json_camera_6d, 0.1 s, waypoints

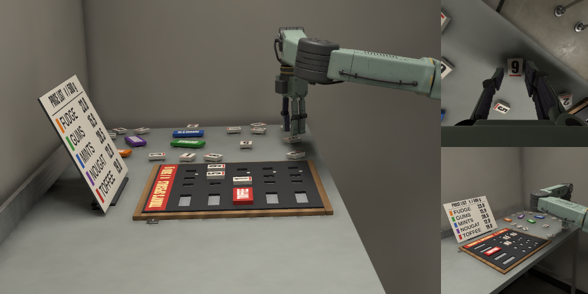R 202 -58 2080, 3 97 23, 52 18 -83, 42. Base. Camera 485, -4 -97 -23
{"arm": {"position": [0.202, -0.058, 2.080], "rotation": [0.852, -0.145, 0.504, 0.523, 0.181, -0.833], "gripper": 0.042}, "base": [0.000, 0.000, 0.000]}

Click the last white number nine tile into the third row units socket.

{"arm": {"position": [0.203, -0.044, 2.082], "rotation": [0.852, -0.146, 0.502, 0.522, 0.183, -0.833], "gripper": 0.042}, "base": [0.000, 0.000, 0.000]}
